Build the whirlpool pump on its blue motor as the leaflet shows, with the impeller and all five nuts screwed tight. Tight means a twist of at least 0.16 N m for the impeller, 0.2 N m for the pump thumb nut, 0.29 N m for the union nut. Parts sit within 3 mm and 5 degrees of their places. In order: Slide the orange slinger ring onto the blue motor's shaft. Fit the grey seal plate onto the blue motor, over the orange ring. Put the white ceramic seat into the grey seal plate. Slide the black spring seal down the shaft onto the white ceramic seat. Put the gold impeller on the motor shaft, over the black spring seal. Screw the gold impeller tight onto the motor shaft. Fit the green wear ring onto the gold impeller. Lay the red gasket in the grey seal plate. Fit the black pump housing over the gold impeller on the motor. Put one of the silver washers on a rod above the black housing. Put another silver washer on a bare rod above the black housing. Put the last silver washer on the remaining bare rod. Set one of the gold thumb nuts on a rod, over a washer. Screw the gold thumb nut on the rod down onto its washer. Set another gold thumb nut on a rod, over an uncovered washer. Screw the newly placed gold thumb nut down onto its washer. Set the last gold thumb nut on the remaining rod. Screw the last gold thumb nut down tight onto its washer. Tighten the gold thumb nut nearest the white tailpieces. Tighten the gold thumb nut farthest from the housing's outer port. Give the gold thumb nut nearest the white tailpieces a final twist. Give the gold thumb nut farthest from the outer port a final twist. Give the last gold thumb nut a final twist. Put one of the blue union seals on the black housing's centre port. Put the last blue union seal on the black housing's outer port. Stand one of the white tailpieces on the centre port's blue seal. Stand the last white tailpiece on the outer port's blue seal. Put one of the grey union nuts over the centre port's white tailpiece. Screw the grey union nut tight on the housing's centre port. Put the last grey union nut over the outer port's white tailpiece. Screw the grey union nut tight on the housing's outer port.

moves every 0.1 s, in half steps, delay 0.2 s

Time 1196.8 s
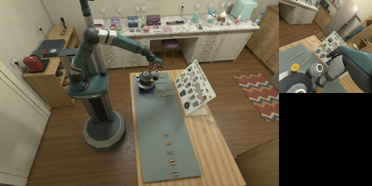C552 R537695474500600500598500520067t515492624i515603625m506544574e429607448

R416440481
R419444484
R424448484501502501500
R437458486
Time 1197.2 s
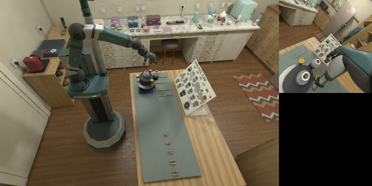C552 R521678470501600500598499520068t515490624i515602625m506544574e410598444

R455470489
R479486495
hold
hold
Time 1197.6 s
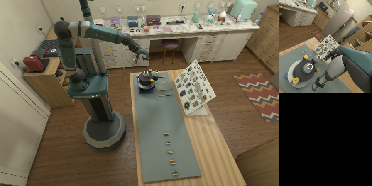C552 R507669467501600501598499519068t515490624i515602625m506544574e395594441

hold
Rt500497499i500504499
hold
hold
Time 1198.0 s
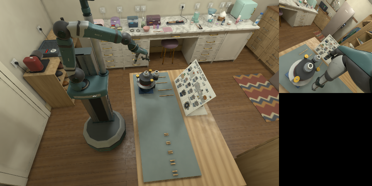C552 R507669467500600500598500519068t515490624i515602625m506544574e395594441

hold
hold
hold
hold
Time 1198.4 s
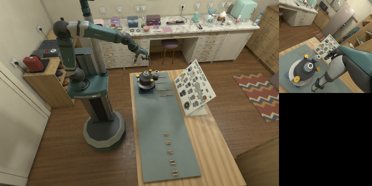C552 R507669467500600500598500519072t515488623i515606624m506544574e395594441

hold
hold
hold
hold
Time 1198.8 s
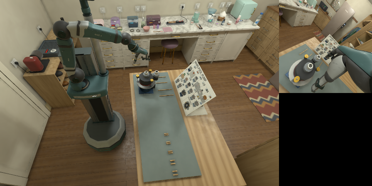C552 R507669467500600500598500519073t515487623i515606624m506544574e395594441

hold
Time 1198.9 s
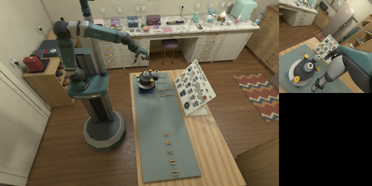C552 R507669467500600500598500519073t515487623i515606624m506544574e395594441

hold
hold
hold
hold
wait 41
done
